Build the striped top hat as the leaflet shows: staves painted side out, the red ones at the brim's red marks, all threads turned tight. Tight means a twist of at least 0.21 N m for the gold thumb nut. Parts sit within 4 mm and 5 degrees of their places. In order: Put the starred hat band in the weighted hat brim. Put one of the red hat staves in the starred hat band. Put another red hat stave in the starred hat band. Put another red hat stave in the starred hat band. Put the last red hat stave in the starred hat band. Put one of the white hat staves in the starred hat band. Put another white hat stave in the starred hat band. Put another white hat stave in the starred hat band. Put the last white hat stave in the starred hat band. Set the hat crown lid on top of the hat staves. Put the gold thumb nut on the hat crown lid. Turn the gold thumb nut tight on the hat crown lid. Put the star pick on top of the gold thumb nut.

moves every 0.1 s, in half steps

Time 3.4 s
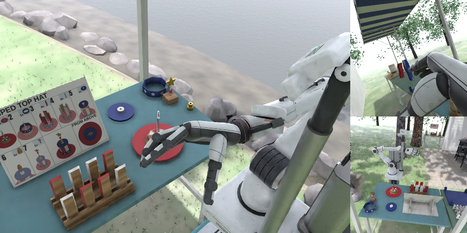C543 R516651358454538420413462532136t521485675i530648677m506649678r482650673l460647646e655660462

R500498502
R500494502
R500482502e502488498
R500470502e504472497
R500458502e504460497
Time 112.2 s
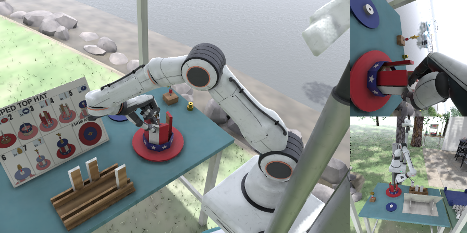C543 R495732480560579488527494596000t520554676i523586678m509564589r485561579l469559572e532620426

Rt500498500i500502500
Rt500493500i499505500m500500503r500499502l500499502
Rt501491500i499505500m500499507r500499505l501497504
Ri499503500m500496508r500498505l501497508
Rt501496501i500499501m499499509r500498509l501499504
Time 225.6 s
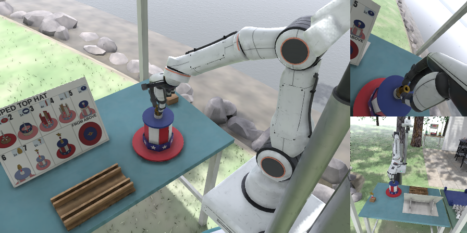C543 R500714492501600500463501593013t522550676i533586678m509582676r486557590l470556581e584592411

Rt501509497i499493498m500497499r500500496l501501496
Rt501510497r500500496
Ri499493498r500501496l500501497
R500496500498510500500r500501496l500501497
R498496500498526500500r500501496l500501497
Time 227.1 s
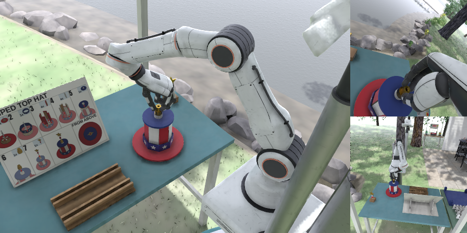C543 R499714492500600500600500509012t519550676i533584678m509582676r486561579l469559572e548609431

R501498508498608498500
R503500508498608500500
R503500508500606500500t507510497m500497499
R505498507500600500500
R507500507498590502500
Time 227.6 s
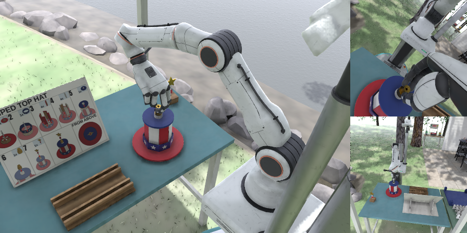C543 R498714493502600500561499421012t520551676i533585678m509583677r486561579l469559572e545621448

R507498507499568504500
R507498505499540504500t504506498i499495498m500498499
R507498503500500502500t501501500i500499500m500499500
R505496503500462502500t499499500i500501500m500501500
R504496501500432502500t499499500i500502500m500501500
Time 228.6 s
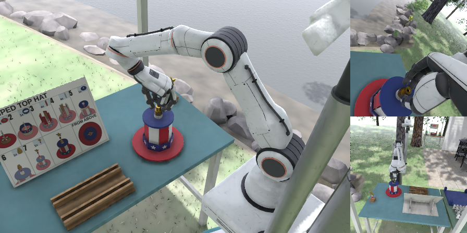C543 R499715493499600498600501503028t520543676i534591678m509591677r486557583l469557575e546613437

R501494496500390500500m500502500r500499505l501499504
R503494495502390500500t501504500i500496500m500496500r500500509l501499509
R503496495502392500500t501506500i500495500m500490500r500500507l501498507
R503494495502390502500i500495500m500495500
R506494497500396502500t500504500i500495500m500496500
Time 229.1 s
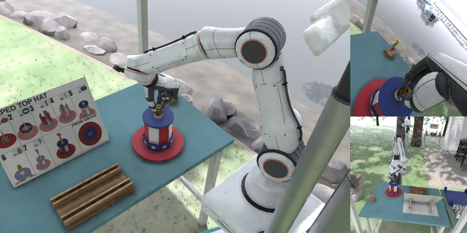C543 R499714492500600498548502588019t522546677i534587678m509586677r486557594l470555585e563598420

R506496497500400502500t500501500i500499500m500501500
R506496497502404502500t500505498i500499499m500498499r500500498l501501498
R508496497503410504500t500510497i499498499m500496499r500500496l501501496
R506496499501430504500t500511496i499496498m500496498r500500496
R506494501501452504500t500511497i499496499m500496499r500500496l501501496
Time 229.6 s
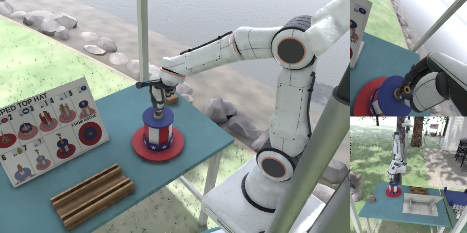C543 R499715492501600499471502596013t523549676i533584677m509583676r486557590l470556581e582592412

R504494501500492502500r500500496l501501496
R502494502500530502500r500500496
R500496502500564502500i499495499r500501496l500501497
R500496502500586500500m500497499r500501496l500500497
R498496502502596498500r500501496l500501497
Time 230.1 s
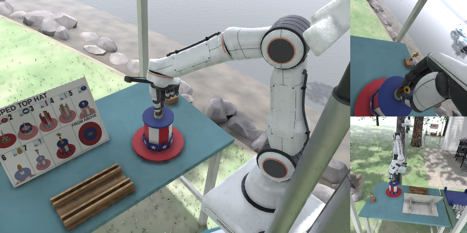C543 R499714492499600499518502598013t522549676i533583677m509582677r486558584l470558576e576593414

R498496502499598496500t501511497i500497499r500501496l500501497
R498496502499604496500
R500498502500608498500r499502498l500501498
R500498502500610498500t503512497
R501498504498610498500i499497499m499495498r499502499
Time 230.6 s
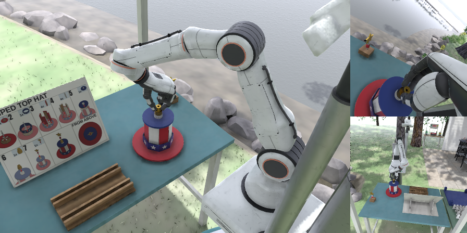C543 R499714492499600500593500537012t521549676i533583677m509583677r486560580l469559573e553604426

R501498506496608499500t504512497r500502499
R501498506498608498500i499496499
R503500504498610500500
R503500506498608500500
R505498505498604502500
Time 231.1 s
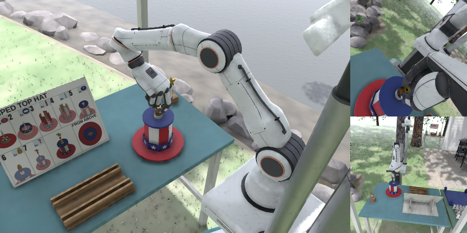C543 R498714493501600500579499439012t521551676i533584678m508583677r486561580l469559572e544619444

R505498505498596502500
R505498503498576502500
R505498503498554502500t503508498m500495498
R503498504499516504500t501503499i500498499m500498499
R502498502499478504500t500499500i500501500m500501500
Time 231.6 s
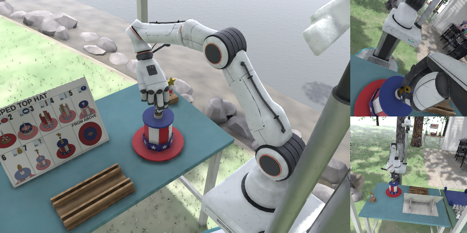C543 R498714493501600499544498410012t522551676i534585678m508584677r486561580l469559572e548620451

R502498500500442502500i500501500m500501500
R502498500500418502500t499498500i500501500m500502500
R500498498500404500500t499497500i500502500m500502500
R502496498502394500500t500495500i500504500m500504500r500500501l500500501
R501496496502388500500t500494500i500505500m500506500r500500504l500499502
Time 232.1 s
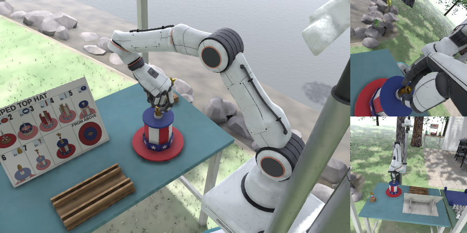C543 R499714493499600499596501474021t521546676i534588678m508588677r486561580l469559573e544617442

R501494496500390498500t500495500i500504500m501506500r500499506l501497507
R501496496500390498500i500503500m501503500r500495507l501498505
R501494496502390500500t500501500i500499500m501499500r500496511l501498510
R503494495502390502500t500504500i500496500m500492500
R503494495502392502500m500495500
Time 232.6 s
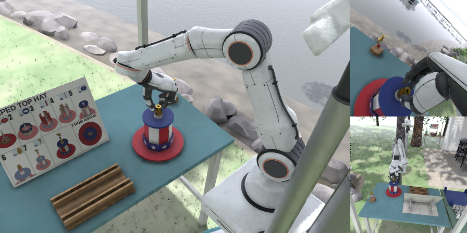C543 R499715493500600498571501570023t521544676i534589678m509588678r486557594l470556584e557602424

R503496495500394500500i500496500m500496500
R506496497500398502500t500503500i500496500m500496500
R506496497500404502500t500498500i500499500m500500501
R508496497501406504500t500502500m500499500r500500499l500500499
R506494499503420504500t501506498i499499499m500499498r500500496l500500496
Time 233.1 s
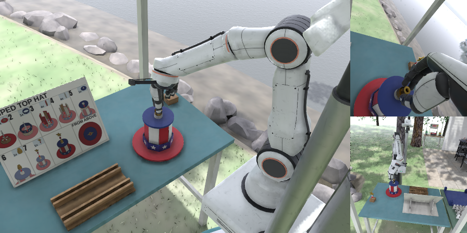C543 R500715492501600498485502599019t521545676i534586678m509585678r486557594l470556584e578593413

R506494499503440504500t501513497i499494498m500494497l501500496
R504496499501466504500r500500496l501501496
R502496502500486502500r500500496l501501496
Rr500500496
R502494502500500502500i499495499r500501496l501501497
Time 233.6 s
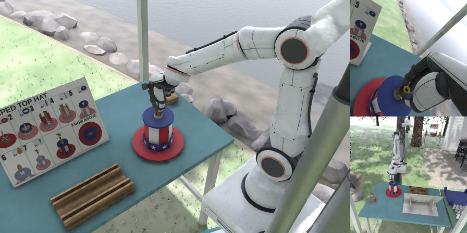C543 R500715492501600499463501593013t522548676i533584677m509582676r486557587l470557578e584592411

Rr500501496l500501497
Rt500510497r500501496l500501497
R500496500500512500500
R500496500500530500500i499495498r499501497l500501497
R498496500500554500500
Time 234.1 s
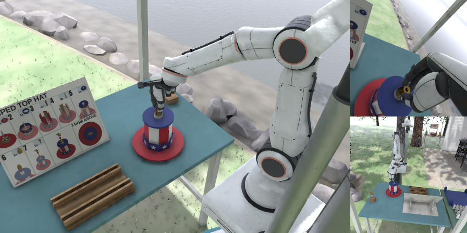C543 R500714492500600499479501598013t521548676i533584677m509582676r486558582l469559574e583592411

R498496500500578500500
R498496500500590498500i499495499r500502499
R498498502500598498500
R498498502500602498500t504511497m499497499r500502499
R498498502499604496500
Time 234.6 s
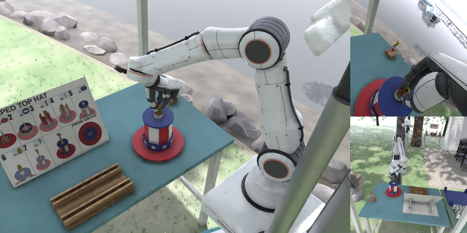C543 R499714492498600500563501577013t519548676i533582677m509582676r486560580l469559573e565597419

R496498503497610496500
R498500502498610498500
R501500504498610498500t505511498m500495499r499501499
R501500504498608498500
R503502504496608501500t505510498m500493498
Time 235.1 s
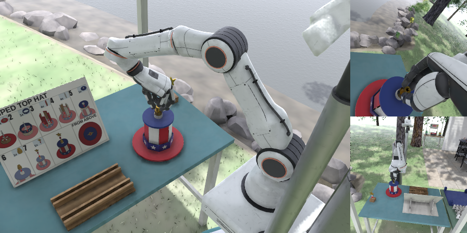C543 R498714493500600501599500484012t521550676i533582677m509586678r485561580l469559573e545612436

R503502504496610501500
R502502500498606500500t502507497i500498499
R502502500498598502500t502506498i500499500m500492497
R500500500499584504500m500490496
R500498500499564504500m499488495
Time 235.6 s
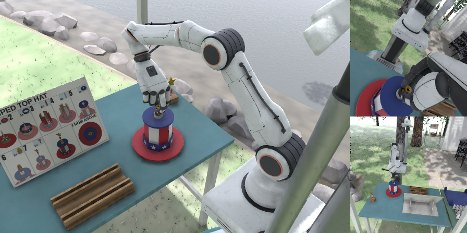C543 R499714493502600500548499413011t522552675i534581677m509587679r485561580l469559572e547620450

R500498500499532504500t501503499m500493497
R498498498499492504500t501500500i500500499m500499500
R496496499498456502500t500499500i500501500m500501500
R497498496498428502500t500498500i500502500m500502500
R497498496500408502500t500497500i499502500m500502500
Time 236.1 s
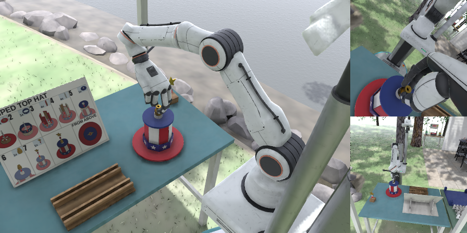C543 R498715493499600499573500432015t523550676i534584678m509589679r485561580l469559572e546620448

R499496496500396500500t500497500i499502500m500503500
R499496496502392498500t500494501i500507500m500505500r500498503l501498503
R501496496502392498500t499494501i500508500m500503499r501495505l500498505
R501494494502390500500t499495501i500506500r501498509l501496506
R503494495502388500500t499497500r501499506l500498507
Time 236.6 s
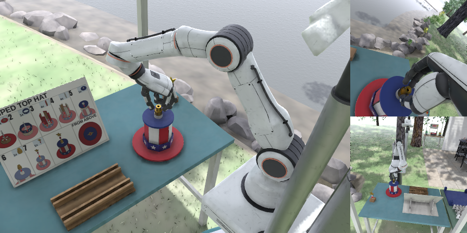C543 R498715493499600499596501527029t522543677i533592677m509593678r486557587l469556578e548609432

R503494495502388500500t499505500i500495500m500494499r500500509l501499508
R503496495500390500500i500491500r499500506
R503494495502394500500t500504500
R506494497502396500500t500504500i500496500m500495500
R506496497502400502500t500500499i500501500m500501500
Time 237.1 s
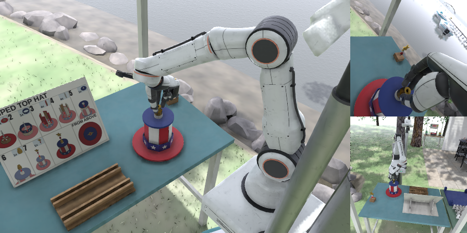C543 R499715492501600499527501596017t522546677i533584678m509585678r486557594l470555585e569596417

R508498497500404502500t500504499i500501500m500499500r500500499l500500498
R508496497500412502500t500509497i499498499m500499498r500500496l501500496
R506494499501432504500t501512497i499496499m500496498
R504494501501460504500r500500496l501501496
R504494501502500502500t499510497i500496499m500497499r500500496l501501496
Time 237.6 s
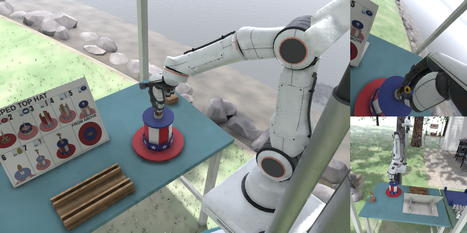C543 R499715492500600499468501595014t524549676i533584677m509584676r486557589l470556580e583592411

R502496502502536502500r500501496
R500496502500568500500t498510497r500501496l501501497
R500496502500586498500r500501496l500501497
R500496502500596498500t501511497r500501496l500501497
R498496502500600498500r500501496l500501497
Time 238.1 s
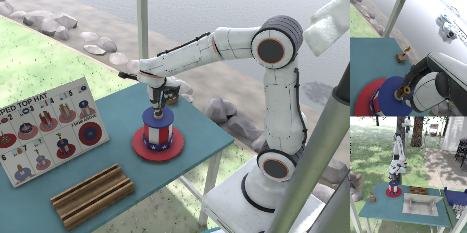C543 R499714492498600499540501592013t518549676i534582677m509584676r486558583l470558575e571595416

R498498502499602496500t505511497i499497499l500501497
R499498504499608496500t507511497m499497500r499502498
R499498504498610498500t509511497r499502498l500501498
R501502504498608498500i499497499
R503502504498608498500m500494497r500502499
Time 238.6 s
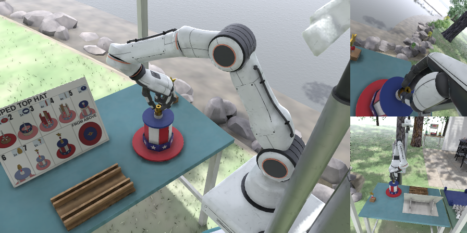C543 R498714493499600501599500513012t523551675i533581677m508586678r486560580l469559572e549608430

R504502501496610499500t502509498
R504502499496608501500
R502502500496608501500
R502502498496604503500m499491496
R502500498496594503500t501507498m499490496
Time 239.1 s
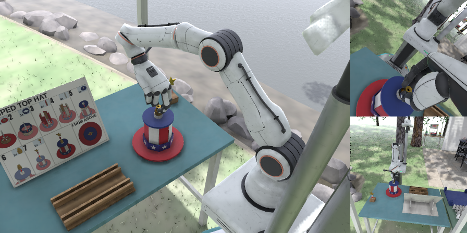C543 R499714494501600500564500423010t523553675i533581676m509588678r486561579l469559572e545620448

R500498498498570502500t500506498
R500498498498548502500t501505499i500499500m500492497
R497498496499508504500t501502500m500497499
R497498496499470504500t502500500i500501500m500501500
R495498495498436502500t501499500i500502500m500501500
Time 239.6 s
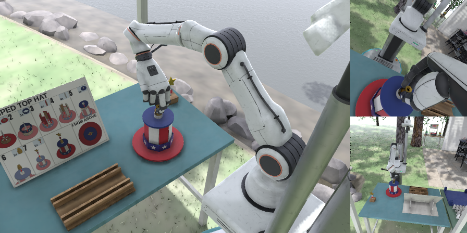C543 R499714494500600499555499416012t523552676i534581677m508589678r486561579l469559572e548620450

R497498494500414502500t500498500i499503500m500502500
R497498494500400500500t500497500i499503500m500503500
R499496496500394500500t499492500i499506500m500506500r500499502l500499502
R501496496502388498500t499484500i500514500m500511500r500500505
R501494496502388498500i500516501m501508500r500497508l501497507
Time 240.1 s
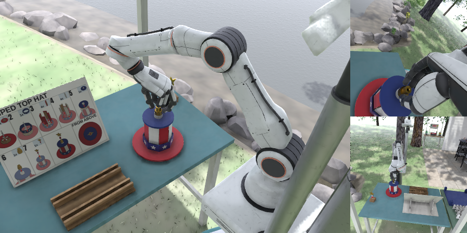C543 R498715492499600499600501498035t522539676i533593677m508598678r486561583l468558574e545613437

R502494498502388498500t499491501i501510501m501504500r500499504l501498504
R504494497502388500500i501502501r500496506l501498508
R504494497502390500500r500498507
R504494497502390500500i500499500l501499505
R506498497502394500500r500500503
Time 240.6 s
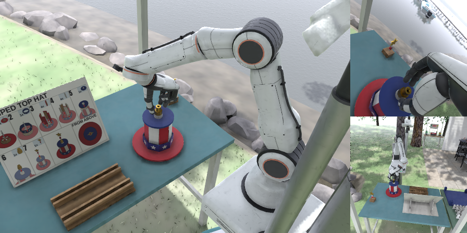C543 R499715492500600498552501585044t522534677i534599678m509599678r486557593l470555583e562599421

R506504497502400502500r500500501l501500502
R506508497502406502500
R506510497500410502500l500500501
R506510497500422502500
R506506499502440502500
